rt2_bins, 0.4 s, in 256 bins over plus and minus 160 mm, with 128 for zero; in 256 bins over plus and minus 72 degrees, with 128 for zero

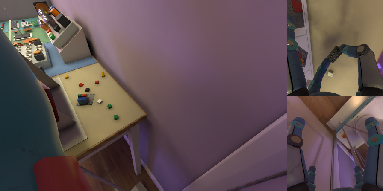R 122 -221 671, -1 0 -100, 0 100 0, 126, tips 0 -73 123, 72 0 123, 0 72 123, -72 0 123. L -114 478 855, 1 -6 -100, -72 -69 3, 29, tips 0 20 123, 86 0 116, 0 -22 123, -86 0 116. Base. Head 47 45. Camera 131 60 1186, 48 52 -71, 73 -68 0

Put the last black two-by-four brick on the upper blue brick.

0 128 128 128 128 128 128 0 128 128 128 128 128 128 128 128 128 128 128 128 157 162 191 122 137 113 227 128 128 128 128 128 128 128 128 128 129 128 129 128 128 128 128 128
